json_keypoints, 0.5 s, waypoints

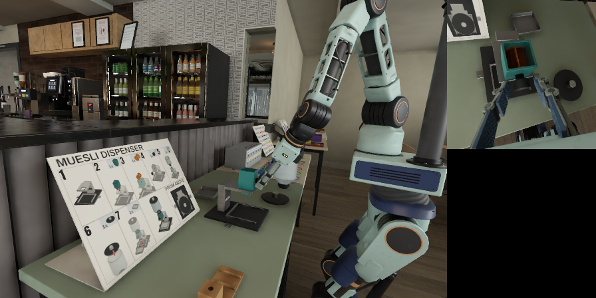R 353 265 157, 54 -21 -82, 15 -93 34, 50. Base. Camera 82 965 383, 52 -83 -17, -84 -54 5
{"arm": {"points": [288.6, 290.3, 254.5, 347.9, 297.3, 144.8, 358.5, 232.7, 168.5]}, "base": [0.0, 0.0, 0.000]}

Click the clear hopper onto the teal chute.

{"arm": {"points": [275.5, 248.7, 319.1, 321.3, 259.8, 203.3, 333.0, 193.9, 222.6]}, "base": [-0.1, -0.1, 0.000]}
